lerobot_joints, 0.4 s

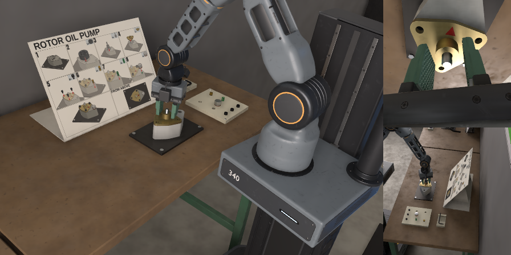R joints 82 32 118 0 30 66, 115 -393 89, 0 0 -100, -53 85 0, 38. Torso joints 591. Base. Camera 832 405 737, -61 -58 -55, -74 66 11
{"j1.pos": 81.9, "j2.pos": 32.3, "j3.pos": 117.8, "j4.pos": -0.3, "j5.pos": 29.8, "j6.pos": 66.3, "grip.pos": 40, "t1.pos": 591.5, "forward.pos": 0.0, "left.pos": 0.0, "turn_left.pos": 0.0}

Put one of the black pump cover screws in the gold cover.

{"j1.pos": 85.2, "j2.pos": 23.9, "j3.pos": 119.3, "j4.pos": -0.2, "j5.pos": 36.5, "j6.pos": 55.1, "grip.pos": 25, "t1.pos": 591.4, "forward.pos": 0.0, "left.pos": 0.0, "turn_left.pos": 0.0}
